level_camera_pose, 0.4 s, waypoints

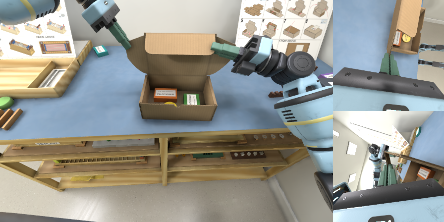R 137 188 400, -95 -14 30, 3 87 50, 2. L -124 200 452, 50 87 -2, -5 1 -100, 2. Base. Camera 1267, 0 75 66, 100 0 0
R534547350405486530503587550002 L469550363550587498495501400002 B500500500

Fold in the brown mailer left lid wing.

R534549351406482528505576565014 L469550363550587498495500400000
